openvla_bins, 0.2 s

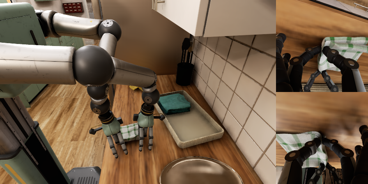R 15 215 742, -17 85 50, 24 53 -81, 0, tips 0 -11 146, 23 80 144, 0 6 147, -23 80 144. L -93 232 719, 24 78 58, -23 -53 81, 0, tips 0 10 145, 23 -78 145, 0 -7 147, -23 -77 145. Base. Camera 1524, -4 -83 -55

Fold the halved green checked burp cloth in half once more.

128 128 128 128 128 128 0 128 127 128 128 129 128 128 129 128 128 130 127 128 128 128 128 128 128 0 128 129 128 128 127 128 128 126 129 128 128 128 128 128 128
